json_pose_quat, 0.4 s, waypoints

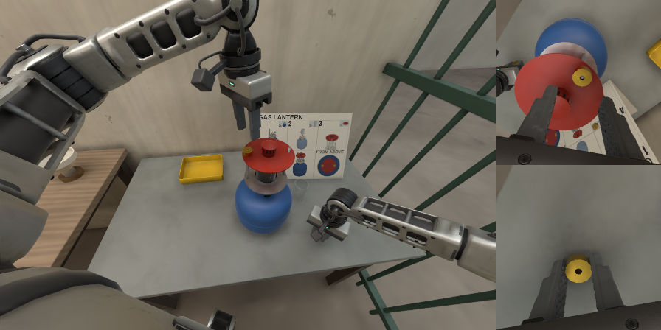R 418 -146 24, 0 0 -100, 31 95 0, 25. L 431 118 401, 4 -8 -100, 62 78 -4, 44. Base. Head 17 45. Camera 118 24 611, 68 20 -71, 29 -96 0
{"right": {"position": [0.418, -0.146, 0.024], "rotation": [0.002, -0.158, -0.987, 0.000], "gripper": 0.025}, "left": {"position": [0.431, 0.118, 0.401], "rotation": [0.033, 0.326, 0.944, -0.031], "gripper": 0.044}, "base": [0.000, 0.000, 0.000], "head": [0.293, 0.784]}

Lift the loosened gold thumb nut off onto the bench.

{"right": {"position": [0.418, -0.146, 0.017], "gripper": 0.035}, "left": {"position": [0.432, 0.120, 0.381], "rotation": [0.001, 0.416, 0.909, -0.001]}, "head": [0.291, 0.783]}
